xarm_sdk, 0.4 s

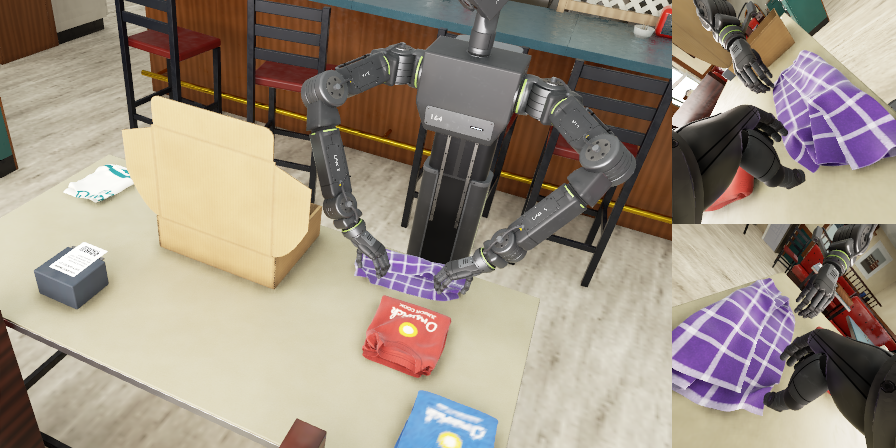R 479 -85 36, 0 4 -100, -2 100 4, 48, tips 12 9 104, 17 70 105, 3 70 105, -10 70 102, -23 72 92. L 450 131 36, 1 -4 -100, -26 96 -4, 51, tips 12 -8 104, 17 -71 105, 3 -71 106, -11 -71 102, -24 -73 92. Base. Camera 1671 240 1031, -77 -28 -58, -40 91 9
right.set_servo_cartesian([479.2, -85.0, 35.8, 177.6, 0.2, -178.9])
right.set_gripper_position(509)
right.move_thumb(12.1, 9.0, 104.5)
right.move_index(17.3, 70.0, 105.0)
right.move_middle(2.9, 69.8, 105.5)
right.move_ring(-10.3, 69.8, 102.5)
right.move_little(-23.2, 71.6, 91.7)
left.set_servo_cartesian([449.6, 130.6, 35.6, -177.5, 0.1, -164.8])
left.set_gripper_position(533)
left.move_thumb(12.4, -7.5, 104.3)
left.move_index(17.5, -70.6, 105.2)
left.move_middle(3.1, -70.7, 105.6)
left.move_ring(-10.5, -71.1, 102.3)
left.move_little(-23.6, -72.8, 92.1)
base.move(0.0, 0.0, 0.0)

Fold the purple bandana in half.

right.set_servo_cartesian([479.3, -85.9, 32.6, 177.6, 0.2, -179.0])
right.set_gripper_position(511)
right.move_thumb(12.1, 8.6, 104.5)
right.move_middle(2.3, 70.0, 105.9)
right.move_ring(-10.3, 70.0, 102.5)
right.move_little(-23.8, 71.0, 91.8)
left.set_servo_cartesian([450.8, 124.6, 32.5, -177.5, -0.1, -163.2])
left.move_thumb(12.6, -7.6, 104.3)
left.move_index(17.5, -70.7, 105.1)
left.move_middle(3.2, -70.8, 105.6)
left.move_ring(-10.7, -70.6, 102.1)
left.move_little(-23.4, -72.3, 92.1)
base.move(-0.1, 0.0, 0.0)
